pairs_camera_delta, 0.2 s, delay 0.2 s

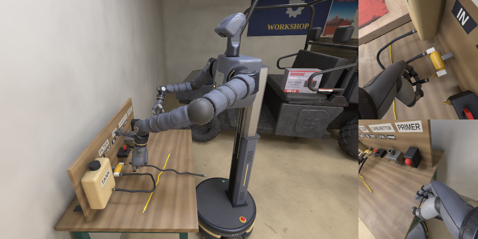R -138 -23 1305, 47 84 -27, -87 49 0, 21, tips 15 29 124, 21 65 125, 4 65 125, -12 65 122, -27 68 110. L -223 232 887, -23 56 80, -6 -83 56, 0, tips 18 -36 107, 19 -54 109, 7 -46 61, -10 -44 55, -23 -43 50. Base. Camera 655, -2 -90 -44

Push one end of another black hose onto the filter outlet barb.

R: position x=+0 y=+0 z=+0 grip=-1 thumb thumb_x=+0 thumb_y=+0 thumb_z=+0 index index_x=+0 index_y=+1 index_z=+0 middle middle_x=+0 middle_y=-1 middle_z=+1 ring ring_x=+0 ring_y=+1 ring_z=+0 little little_x=+0 little_y=-1 little_z=+0 | L: position x=-2 y=+1 z=-1 rotation rx=-0.3 ry=+0.1 rz=-2.5 thumb thumb_x=+2 thumb_y=-15 thumb_z=-9 index index_x=+3 index_y=+15 index_z=-10 middle middle_x=+0 middle_y=+1 middle_z=+1 ring ring_x=+0 ring_y=+0 ring_z=+1 little little_x=+1 little_y=+0 little_z=+0
